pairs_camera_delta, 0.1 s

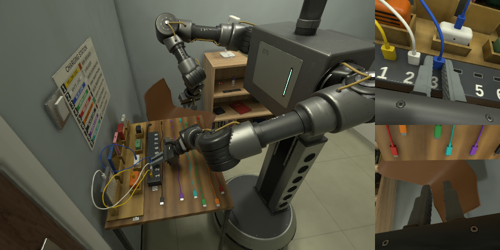R -4 -112 1088, -18 39 90, -90 30 -31, 18. L -156 169 872, -84 49 23, -15 -62 77, 15. Base. Camera 728, -4 -77 -63

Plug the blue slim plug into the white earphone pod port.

R: position x=-1 y=+0 z=+0 rotation rx=+0.0 ry=+0.0 rz=+0.0 | L: position x=+0 y=+1 z=+0 rotation rx=+0.0 ry=+0.2 rz=-0.2 grip=-15 | base forward=+0 left=+0 turn_left=+0.0
